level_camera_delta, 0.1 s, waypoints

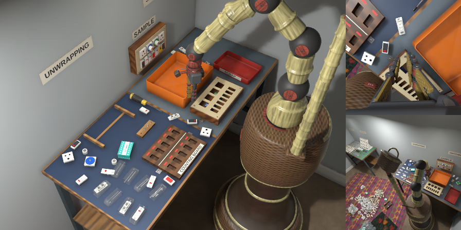R 96 1346 1319, 0 100 0, -26 0 97, 18. Base. Camera 1474, 0 75 66, 100 0 0

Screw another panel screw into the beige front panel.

R466499483499443499500 B500500500
